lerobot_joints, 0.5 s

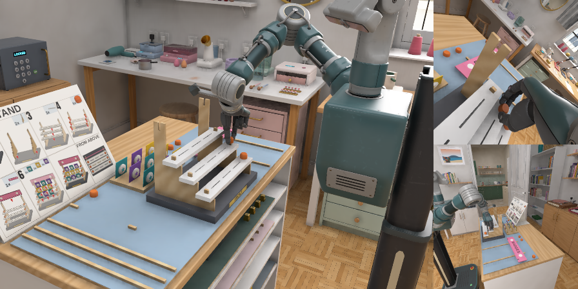R joints 123 26 -121 120 97 -100 161, 430 -120 136, 1 -3 -100, 21 -98 3, 14, tips 14 32 124, 24 59 125, 6 63 125, -10 43 56, -22 42 51. Torso joints 621. Base. Camera -57 938 624, 41 -82 -40, -89 -46 4
{"j1.pos": 123.2, "j2.pos": 25.9, "j3.pos": -120.9, "j4.pos": 120.3, "j5.pos": 97.3, "j6.pos": -100.2, "j7.pos": 161.4, "grip.pos": 15, "thumb_x.pos": 13.7, "thumb_y.pos": 31.8, "thumb_z.pos": 123.7, "index_x.pos": 23.5, "index_y.pos": 59.2, "index_z.pos": 125.1, "middle_x.pos": 5.8, "middle_y.pos": 62.6, "middle_z.pos": 125.0, "ring_x.pos": -10.4, "ring_y.pos": 42.8, "ring_z.pos": 56.1, "little_x.pos": -22.0, "little_y.pos": 41.6, "little_z.pos": 50.6, "t1.pos": 621.3, "forward.pos": 0.0, "left.pos": 0.0, "turn_left.pos": 0.0}

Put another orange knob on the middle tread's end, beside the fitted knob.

{"j1.pos": 122.5, "j2.pos": 25.8, "j3.pos": -121.3, "j4.pos": 120.3, "j5.pos": 96.6, "j6.pos": -99.9, "j7.pos": 161.8, "grip.pos": 0, "thumb_x.pos": 14.9, "thumb_y.pos": 41.7, "thumb_z.pos": 120.7, "index_x.pos": 22.5, "index_y.pos": 55.2, "index_z.pos": 123.1, "middle_x.pos": 5.8, "middle_y.pos": 57.5, "middle_z.pos": 123.0, "ring_x.pos": -10.2, "ring_y.pos": 42.8, "ring_z.pos": 56.0, "little_x.pos": -21.6, "little_y.pos": 41.4, "little_z.pos": 50.7, "t1.pos": 621.4, "forward.pos": 0.1, "left.pos": 0.0, "turn_left.pos": 0.0}
